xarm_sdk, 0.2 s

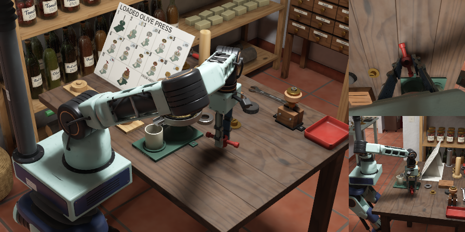R 412 -184 72, 1 0 -100, -98 -17 -1, 33. Base. Camera -675 -991 1059, 61 57 -56, 68 -73 0
arm.set_servo_cartesian([411.9, -184.2, 71.7, -179.4, 0.1, -79.9])
arm.set_gripper_position(203)
base.move(0.0, 0.0, 0.0)

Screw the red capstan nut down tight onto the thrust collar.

arm.set_servo_cartesian([411.5, -175.3, 121.7, -179.5, 0.2, -91.0])
arm.set_gripper_position(139)
base.move(-0.2, 0.0, 0.0)
